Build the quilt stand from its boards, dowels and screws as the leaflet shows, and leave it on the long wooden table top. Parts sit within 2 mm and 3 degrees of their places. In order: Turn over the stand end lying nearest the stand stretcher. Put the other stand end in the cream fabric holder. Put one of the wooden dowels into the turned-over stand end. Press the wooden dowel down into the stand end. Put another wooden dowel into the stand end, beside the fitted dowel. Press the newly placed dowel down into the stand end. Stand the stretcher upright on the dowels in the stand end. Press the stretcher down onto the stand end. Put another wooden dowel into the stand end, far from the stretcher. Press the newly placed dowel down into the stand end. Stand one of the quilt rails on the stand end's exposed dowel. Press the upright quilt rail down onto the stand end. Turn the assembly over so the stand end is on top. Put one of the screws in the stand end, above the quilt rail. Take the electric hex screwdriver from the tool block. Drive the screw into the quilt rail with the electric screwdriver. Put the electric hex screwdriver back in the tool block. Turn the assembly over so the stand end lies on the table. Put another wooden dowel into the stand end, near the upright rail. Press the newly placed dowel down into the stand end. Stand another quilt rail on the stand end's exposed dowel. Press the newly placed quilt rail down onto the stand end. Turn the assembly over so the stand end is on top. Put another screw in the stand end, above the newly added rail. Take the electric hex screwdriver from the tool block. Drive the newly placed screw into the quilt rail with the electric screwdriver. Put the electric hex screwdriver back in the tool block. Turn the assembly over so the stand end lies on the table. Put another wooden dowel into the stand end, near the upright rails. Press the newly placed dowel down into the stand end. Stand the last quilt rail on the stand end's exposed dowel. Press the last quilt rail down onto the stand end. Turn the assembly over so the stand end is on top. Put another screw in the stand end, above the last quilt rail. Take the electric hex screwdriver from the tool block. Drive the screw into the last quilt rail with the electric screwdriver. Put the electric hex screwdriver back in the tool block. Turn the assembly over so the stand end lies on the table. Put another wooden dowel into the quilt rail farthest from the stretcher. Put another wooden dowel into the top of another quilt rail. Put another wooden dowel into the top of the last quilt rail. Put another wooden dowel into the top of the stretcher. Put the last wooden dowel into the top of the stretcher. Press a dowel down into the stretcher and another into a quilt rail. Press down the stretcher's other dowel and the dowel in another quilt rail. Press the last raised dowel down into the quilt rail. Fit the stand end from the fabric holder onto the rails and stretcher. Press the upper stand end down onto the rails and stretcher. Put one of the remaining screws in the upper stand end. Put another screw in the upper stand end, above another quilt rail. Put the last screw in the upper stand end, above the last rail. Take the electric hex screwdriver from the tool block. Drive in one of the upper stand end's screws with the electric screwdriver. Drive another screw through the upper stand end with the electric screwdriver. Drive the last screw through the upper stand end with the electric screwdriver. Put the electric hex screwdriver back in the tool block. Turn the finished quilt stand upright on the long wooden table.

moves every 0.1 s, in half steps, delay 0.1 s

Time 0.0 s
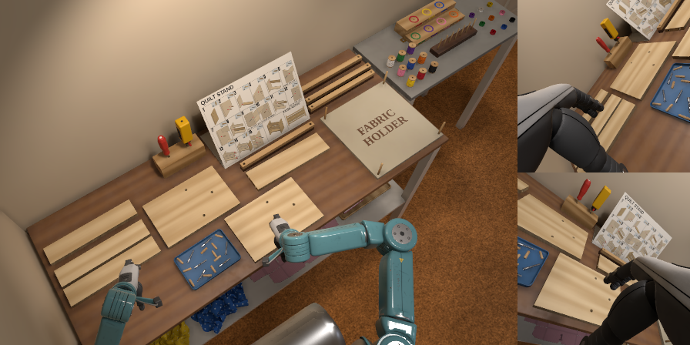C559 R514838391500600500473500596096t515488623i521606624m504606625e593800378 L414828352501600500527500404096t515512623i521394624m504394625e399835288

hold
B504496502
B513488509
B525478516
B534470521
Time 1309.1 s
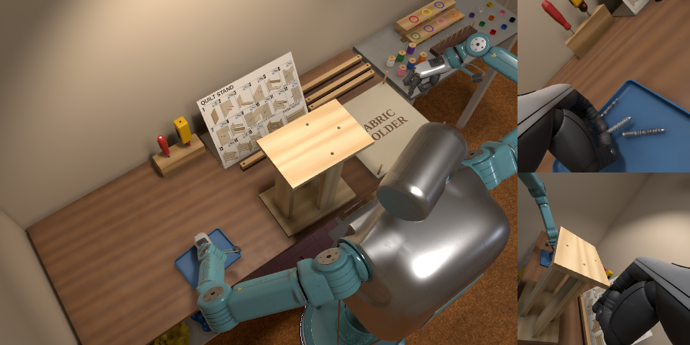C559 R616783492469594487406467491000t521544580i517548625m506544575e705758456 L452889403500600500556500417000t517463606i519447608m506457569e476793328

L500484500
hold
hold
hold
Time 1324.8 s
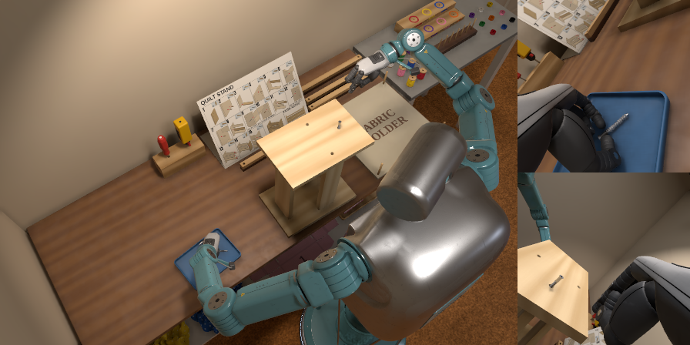C559 R571783495455587479422450463000t521544580i517548625m506544575e663786483 L460894404500600500503500400006t518468606i518438608m507457574e480801328

L500504500
hold
Li499499501
hold
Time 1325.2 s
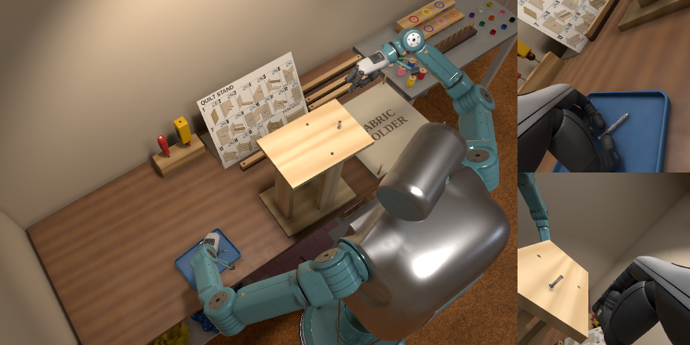C559 R571783495455587479422450463000t521544580i517548625m506544575e663786483 L460894404500600500503500400005t518468606i518439607m507457574e480802329

hold
Lt499495500i500504501
hold
L500502498t500496500i501504500
Li500505500
hold
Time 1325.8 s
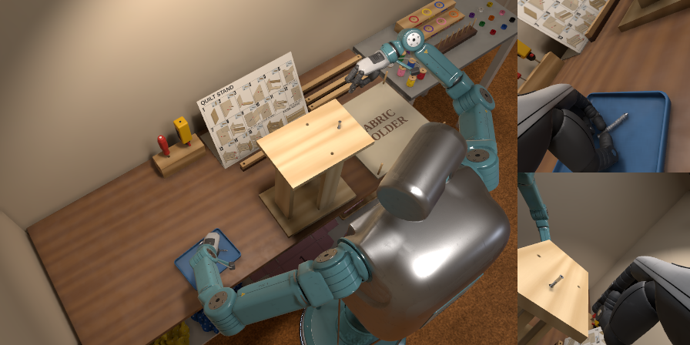C559 R571783495455587479422450463000t521544580i517548625m506544575e663786483 L460894404500600500503500400000t518463606i519443607m507457574e480801328

Lt500499500i500504500
Lt500501500i500500499
Lt500499499i500502499m500500498
Lt500499498m500500497
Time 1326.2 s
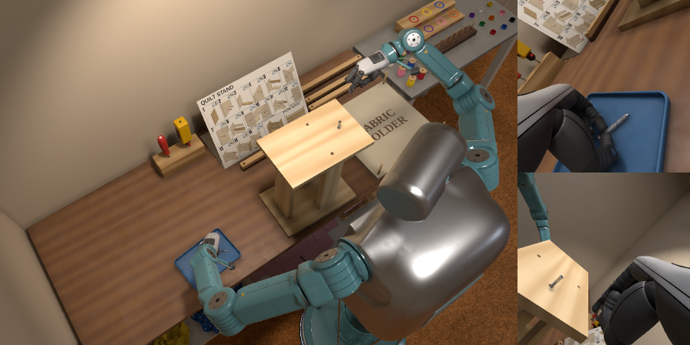C559 R571783495455587479422450463000t521544580i517548625m506544575e663786483 L460894404500600500503500400000t518464606i519445607m507457573e480801328

Lt500497498i500503499m500500497
Lm500500497
Lm500500497
Lm500500497
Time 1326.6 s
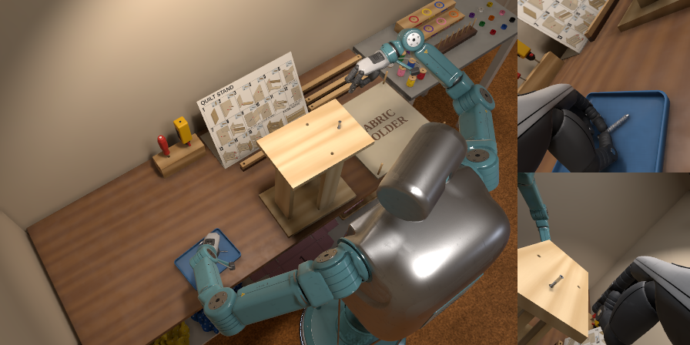C559 R571783495455587479422450463000t521544580i517548625m506544575e663786483 L460894404500600500503500400000t518463605i519446607m507456569e480801328

Lm500500497
L500498500
L500494500m500500501
L500486500t501498500
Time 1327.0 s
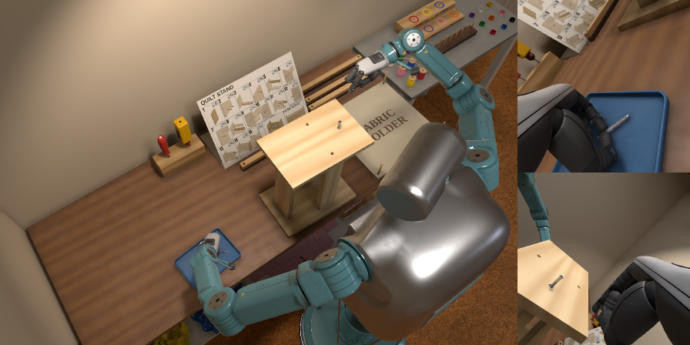C559 R571783495455587479422450463000t521544580i517548625m506544575e663786483 L460893404500600500503500400000t517463605i519446607m507456567e480801328

L500482500t501497500i501503499
L500478500t501497499
L500476500t501496498i501504498
L500474500t500495498i500505498m500500499
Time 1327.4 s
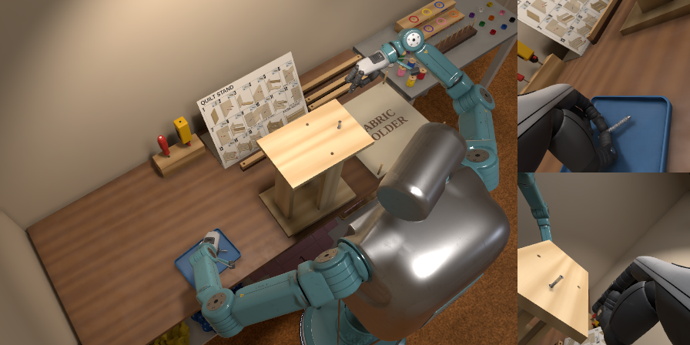C559 R571783495455587479422450463000t521544580i517548625m506544575e663786483 L460889404500600500503500400000t518462605i519446607m507456568e479798326

L500476500i500506497
L500486500t500494498i501506497
Lt501493497i502507496m500499499
Li502508496m500499498
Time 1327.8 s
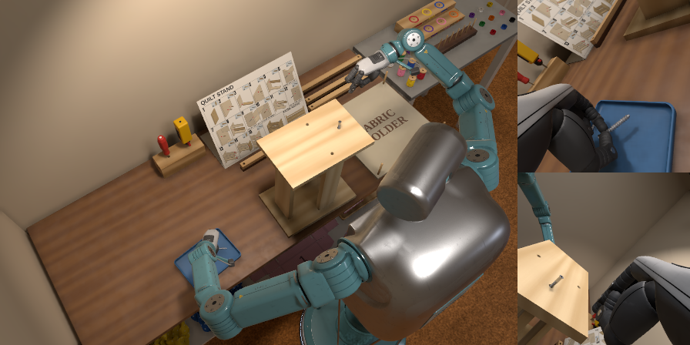C559 R571783495455587479422450463000t521544580i517548625m506544575e663786483 L460886404500600500503500400000t518462606i519446608m507456567e478796325

Lt501492496i501509495
hold
R490500501 L502488502502502500500t501490495i501509494m500500499
R472500504 L504468504506508503500
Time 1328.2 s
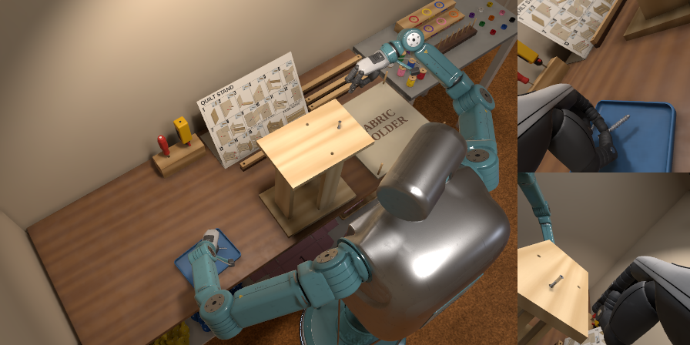C559 R570783495455587479422450463000t521544580i517548625m506544575e663786483 L460884404500600501502501400000t518461606i519447608m507455565e478796325

R447500508 L505442506512514505500t501489494i502510493m500500498
R427500510 L507422509515520507500
R419500511500500500500 L511406511519524508500
R423500511 L513394511521528510500
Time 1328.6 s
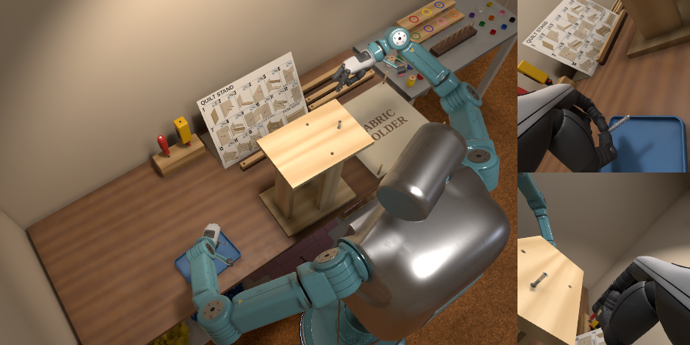C559 R557783497455587479422450463000t521544580i517548625m506544575e650785486 L461870406496599511489511401000t518461606i520447608m507455564e478789318

R437500509 L513388511521528510500
R457500506 L513386513521528510500
R476498502 L513388513523530510500
L513388513523530510500
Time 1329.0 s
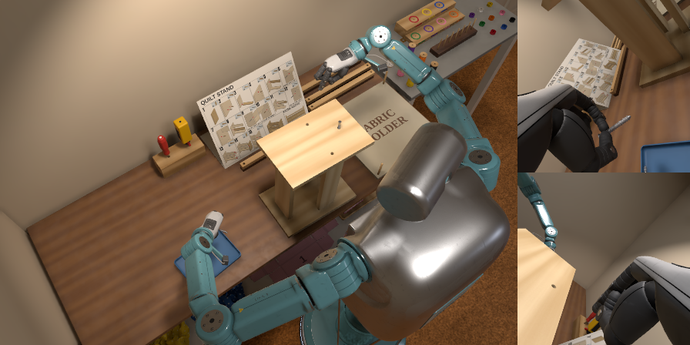C559 R547783499455587479422450463000t521544580i517548625m506544575e640783486 L464846409492596528467524409000t518461606i520447608m507455564e478780311

R498500500 L511388513523528510500
L511388515523528510500
L511388513523530510500t502489494i501511493m500499499
L511388513521530510500
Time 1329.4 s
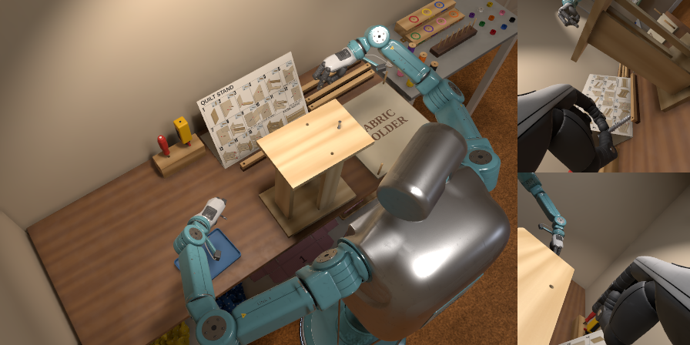C559 R547783499455587479422450463000t521544580i517548625m506544575e640783486 L466822413492589545447535423000t518461606i520447608m507455563e479774308

L511390513521528510500
L509390515523528510500e493490511
L509390515523530510500
L509388515523530510500
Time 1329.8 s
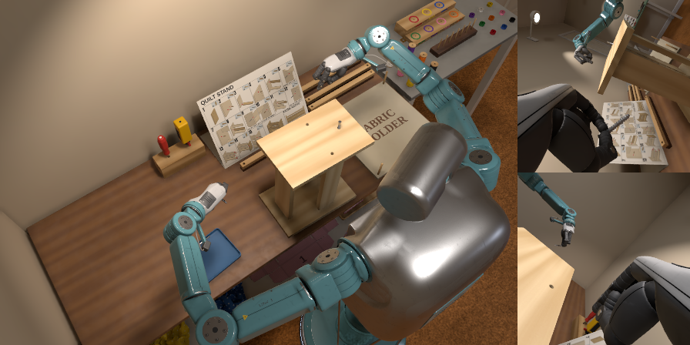C559 R547783498455587479422450463000t521544580i517548625m506544575e640783486 L469798416497580560430541442000t518461606i519447608m507454563e478772310

L511392515521528510500
L513396517521528510500
L528420528523530510500
L552460547527534510500
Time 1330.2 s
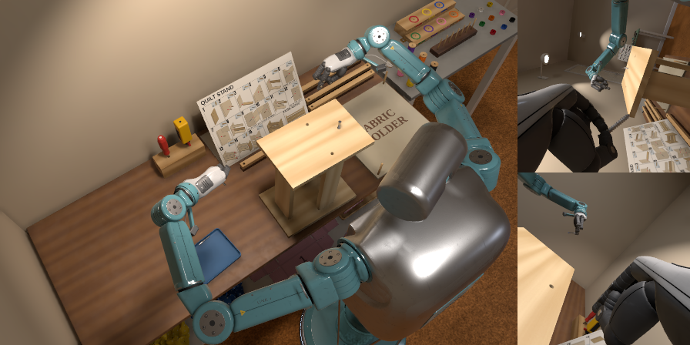C559 R547783498455587479422450463000t521544580i517548625m506544575e640783486 L472777420505569572416543465000t518461606i519447608m507454563e475775319

L573494562529536513500e487528563
L582510569529536513500
L586512572529536515500
L586514574529536515500
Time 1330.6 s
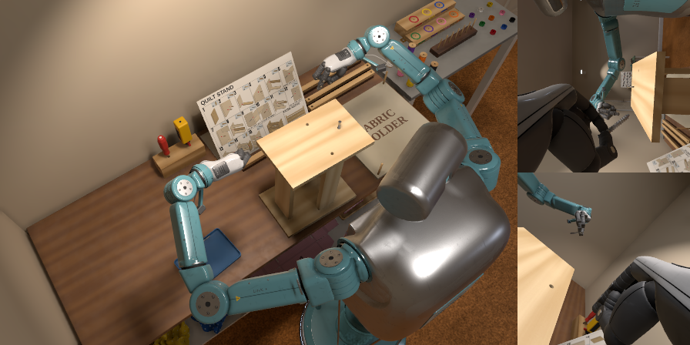C559 R547783498455587479422450463000t521544580i517548625m506544575e640783486 L489776434520554582408538497000t518461606i519447608m507454563e473782333

L586514574529536513500
L586514574529536513500e512532599
L586514574529536515500e517522602
L584512573529536515500e527518607
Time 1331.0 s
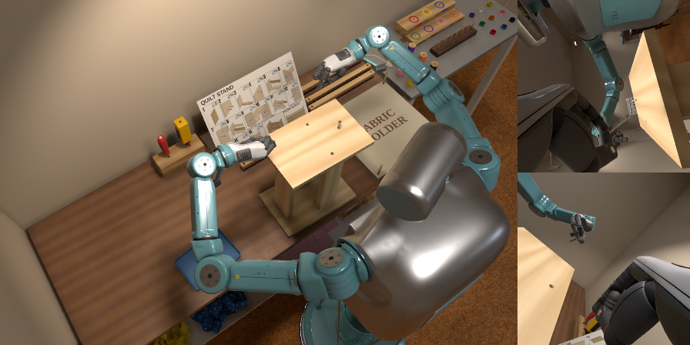C559 R547783498455587479422450463000t521544580i517548625m506544575e640783486 L508778450537539584408526529000t518461606i519447608m507454563e475790354

L584512573529536515500e535514609
L584512573527536514500e543506610
L584514573527536514500e551496611
L584512575529536515500e559484609
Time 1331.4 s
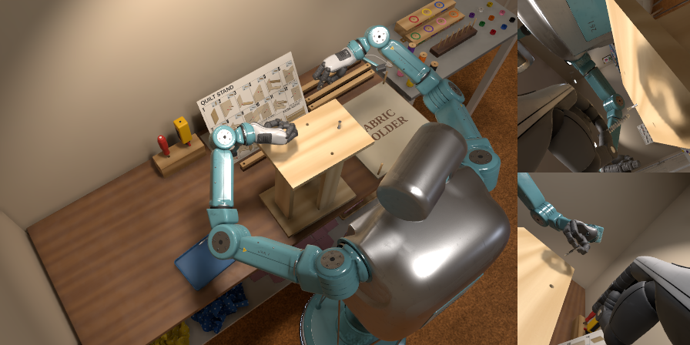C559 R547783499455587479422450463000t521544580i517548625m506544575e640783486 L529781467559525577420506559000t518461606i519447608m507454563e484791378

L573516564525530512500
L552528545517522508500
R500500500 L528532522510512505500
L509530509
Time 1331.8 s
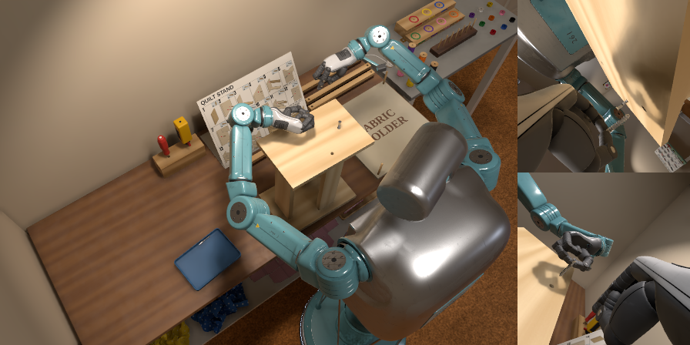C559 R547783499455587479422450463000t521544580i517548625m506544575e640783486 L539785475568520571429495570000t518461606i519447608m507454563e494789392

L500522502
hold
hold
hold
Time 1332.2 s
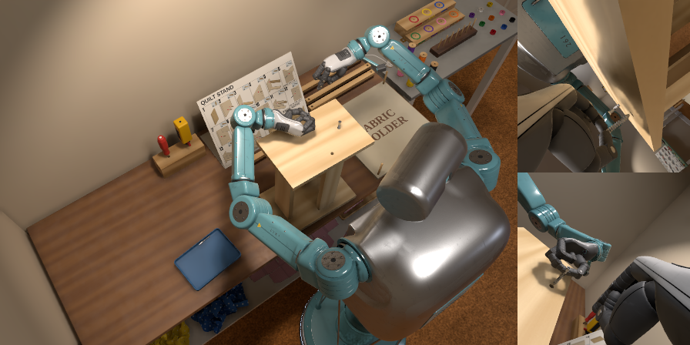C559 R547783499455587479422450463000t521544580i517548625m506544575e640783486 L539788476568520571429494570000t518461606i519447608m507454563e494791392

L500500498503500494500
L500502498505500488500
L500502500505500486500
L500502500505500490500
L500504500
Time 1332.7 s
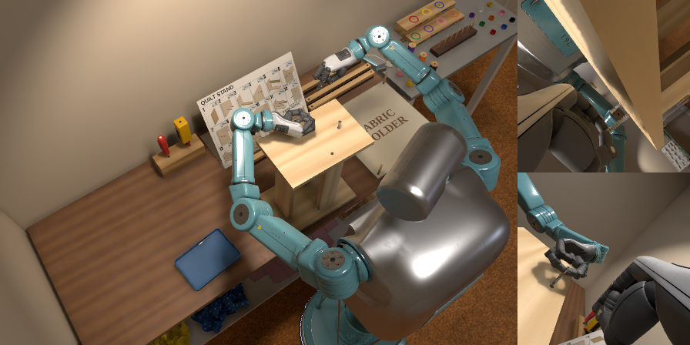C559 R547783499455587479422450463000t521544580i517548625m506544575e640783486 L539788475569513571428497570000t518461606i519447608m507454563e495794392

L500506500
L500508500
L500512500t502490495i503511492
L500514500
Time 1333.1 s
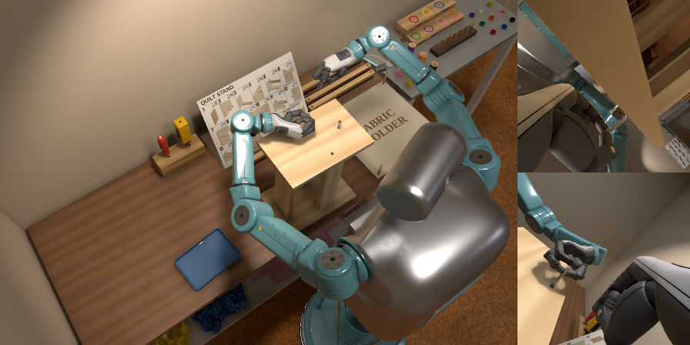C559 R547783499455587479422450463000t521544580i517548625m506544575e640783486 L539789475569512572428498570000t518461606i519447608m507454563e496795391

L500514500
L500516500
L500516500
hold
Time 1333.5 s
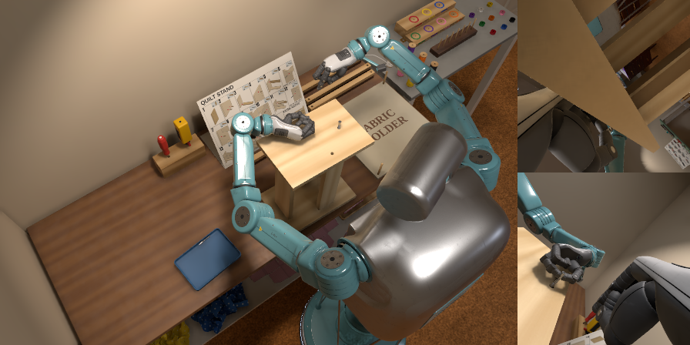C559 R547783499455587479422450463000t521544580i517548625m506544575e640783486 L539793475569512572428498570000t518461606i519447608m507454563e496796391

hold
hold
L500500500
Lt501492496i502509494
Lt501497499i501503498
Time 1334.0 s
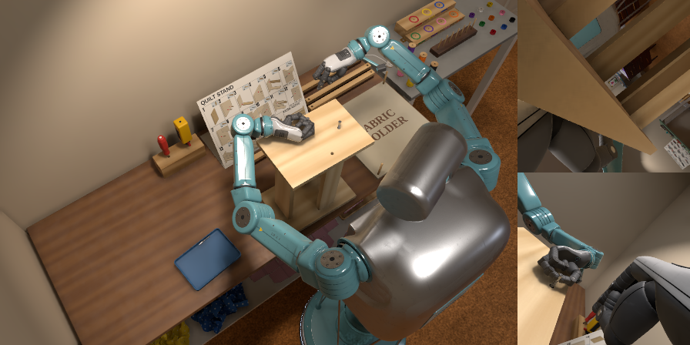C559 R547783499455587479422450463000t521544580i517548625m506544575e640783486 L539793475569512572428498570000t518461606i519447608m507454563e496797391

Lt500501500i500499500
Lt500501500
Lt500502500i500498500
Lt500503500i500498500
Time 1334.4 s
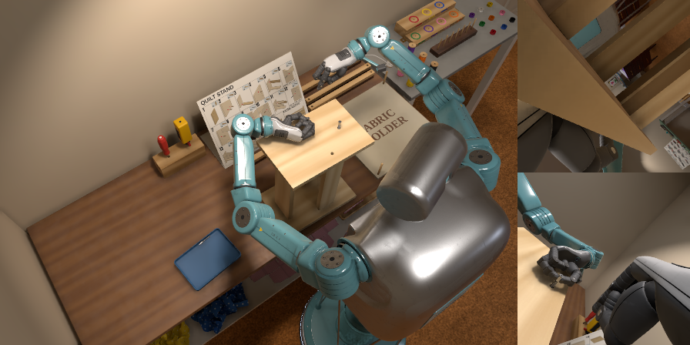C559 R547783499455587479422450463000t521544580i517548625m506544575e640783486 L539793475569512572428498570000t518463606i519446608m507454563e496797391

Lt500506500i499493500m500501502
Lm500501505
Lt500503500m500501506
Lm499500506
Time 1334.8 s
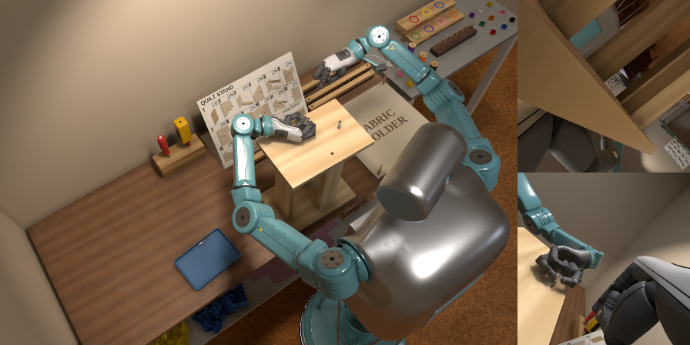C559 R547783499455587479422450463000t521544580i517548625m506544575e640783486 L539793475569512572428498570006t518468606i518439608m507456567e496797391

Lm499500506
Lm500501505
Lm500500502
Lm500500502
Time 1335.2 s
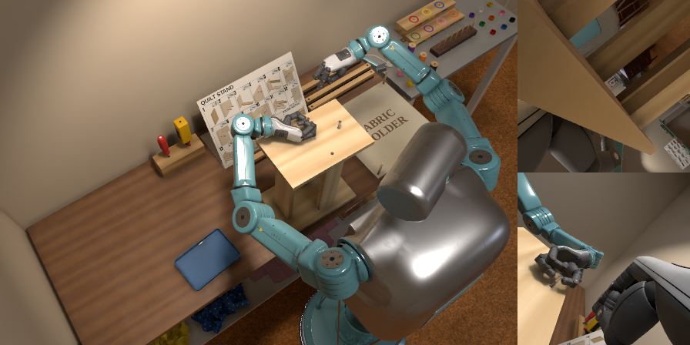C559 R547783499455587479422450463000t521544580i517548625m506544575e640783486 L539793475569512572428498570006t518468606i518438608m506456573e496797391

hold
L495496494
L489490487
L482484480e479492482
L478482478
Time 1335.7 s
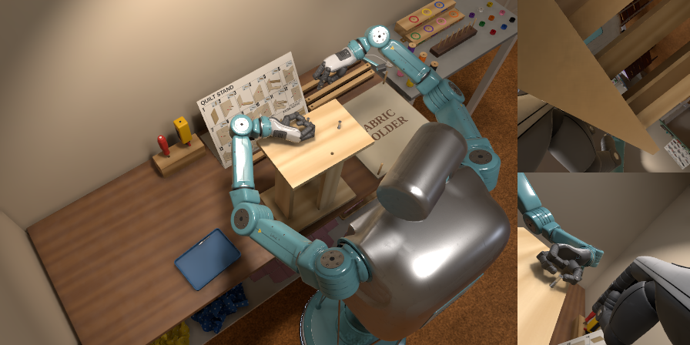C559 R547783499455587479422450463000t521544580i517548625m506544575e640783486 L537792473569512572428498570006t518468606i518438608m506456574e494796389

L483486485
hold
hold
hold
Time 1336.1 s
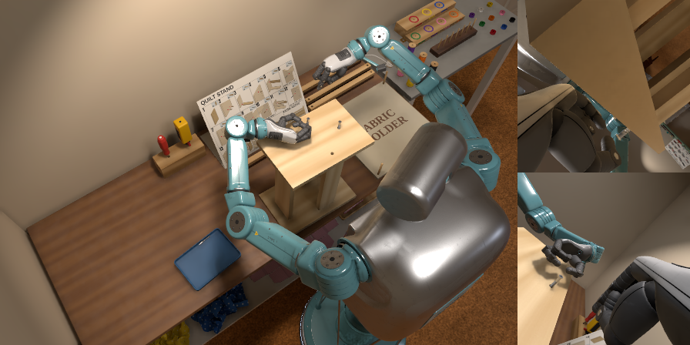C559 R547783499455587479422450463000t521544580i517548625m506544575e640783486 L535790471569512572428498570006t518468606i518438608m506456574e492795387

hold
L487490487t499505500i499495499
L470478473t499511501i499489499
L453464458t497513502i498485500
